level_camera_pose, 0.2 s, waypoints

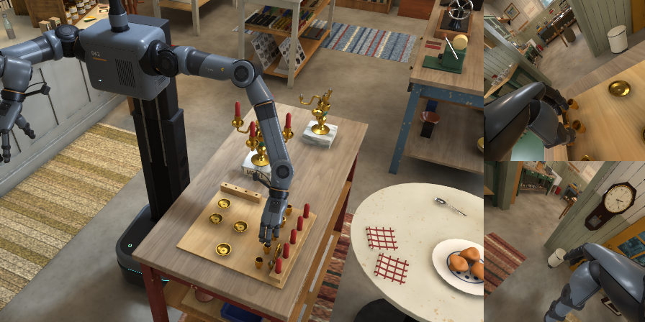R -666 782 1029, 0 100 0, -35 0 -94, 96, tips 17 -13 122, 29 106 123, 6 107 125, -18 107 121. L 85 1099 965, -1 100 1, 26 0 97, 38, tips 17 -20 124, 26 -75 125, 6 -74 124, -13 -40 66. Base. Camera 1205, 0 63 78, 100 0 0
R333695507500600500465500406096t500500500i500500500m500500500r500500500 L521775491499600501526500597038t500500500i500500500m500500500r500500500 B500500500

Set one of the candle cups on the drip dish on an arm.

L520779490499600500522501598041t500501500i500499499m500499500
